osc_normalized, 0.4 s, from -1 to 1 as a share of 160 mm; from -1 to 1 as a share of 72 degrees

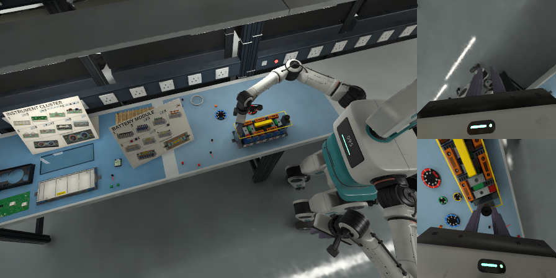R 562 -257 909, 0 0 -100, 26 96 0, 30. L 333 341 1064, 0 0 -100, 88 -48 0, 22. Base. Camera 734 422 2004, 1 -48 -87, -100 3 -3

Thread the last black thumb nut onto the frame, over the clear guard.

[-0.002, -0.006, -0.072, 0.000, 0.000, -0.006, 0.70, 0.000, 0.000, 0.000, 0.000, 0.000, 0.000, 0.65, 0.000, 0.000, 0.000]
